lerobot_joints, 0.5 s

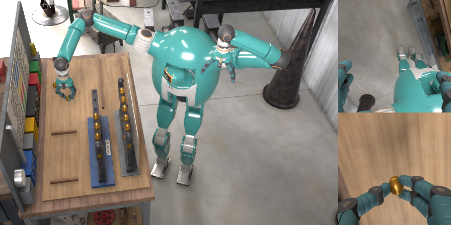R joints 102 111 -113 97 -76 68 71, 341 -577 931, 0 -2 -100, -34 94 -2, 9, tips 0 -13 143, 12 14 145, -12 12 145. L joints 132 80 -65 112 -42 113 -15, 276 208 1276, 0 0 -100, 0 -100 0, 126, tips 0 75 145, 12 -74 147, -12 -74 147. Torso joints 474. Base. Camera 1637 293 2446, -66 -15 -73, -28 96 6
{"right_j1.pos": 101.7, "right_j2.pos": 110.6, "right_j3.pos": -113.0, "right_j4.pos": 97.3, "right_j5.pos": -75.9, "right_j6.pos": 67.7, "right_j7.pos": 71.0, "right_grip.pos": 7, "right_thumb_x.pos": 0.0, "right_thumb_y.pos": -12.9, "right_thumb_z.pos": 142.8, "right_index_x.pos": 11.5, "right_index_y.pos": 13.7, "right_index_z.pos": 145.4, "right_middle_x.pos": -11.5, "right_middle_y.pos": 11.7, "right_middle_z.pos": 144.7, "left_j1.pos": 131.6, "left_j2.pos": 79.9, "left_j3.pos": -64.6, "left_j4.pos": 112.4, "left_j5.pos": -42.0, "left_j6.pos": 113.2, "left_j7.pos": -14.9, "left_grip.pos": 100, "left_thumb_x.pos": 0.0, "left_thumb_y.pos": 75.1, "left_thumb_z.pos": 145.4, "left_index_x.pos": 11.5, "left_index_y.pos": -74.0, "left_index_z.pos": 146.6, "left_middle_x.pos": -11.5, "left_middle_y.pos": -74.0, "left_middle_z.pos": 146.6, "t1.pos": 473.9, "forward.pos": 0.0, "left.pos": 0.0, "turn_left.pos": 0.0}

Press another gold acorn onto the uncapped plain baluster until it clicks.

{"right_j1.pos": 102.6, "right_j2.pos": 111.4, "right_j3.pos": -111.3, "right_j4.pos": 97.4, "right_j5.pos": -75.9, "right_j6.pos": 70.4, "right_j7.pos": 71.6, "right_grip.pos": 0, "right_thumb_x.pos": 0.0, "right_thumb_y.pos": 23.1, "right_thumb_z.pos": 116.8, "right_index_x.pos": 11.5, "right_index_y.pos": -20.3, "right_index_z.pos": 125.4, "right_middle_x.pos": -11.5, "right_middle_y.pos": -18.3, "right_middle_z.pos": 127.7, "left_j1.pos": 131.6, "left_j2.pos": 80.0, "left_j3.pos": -64.6, "left_j4.pos": 112.4, "left_j5.pos": -41.9, "left_j6.pos": 113.2, "left_j7.pos": -14.9, "left_grip.pos": 100, "left_thumb_x.pos": 0.0, "left_thumb_y.pos": 75.1, "left_thumb_z.pos": 145.4, "left_index_x.pos": 11.5, "left_index_y.pos": -74.0, "left_index_z.pos": 146.6, "left_middle_x.pos": -11.5, "left_middle_y.pos": -74.0, "left_middle_z.pos": 146.6, "t1.pos": 473.9, "forward.pos": 0.1, "left.pos": 0.1, "turn_left.pos": 0.0}
